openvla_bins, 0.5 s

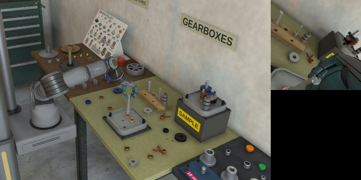R -32 32 1510, -7 86 51, 98 -5 21, 10, tips 13 28 105, 21 51 106, 6 51 105. Base. Camera 947, 6 -86 -51

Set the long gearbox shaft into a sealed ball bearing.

126 139 134 131 130 126 0 128 128 128 128 128 128 128 128 128 128 128 128
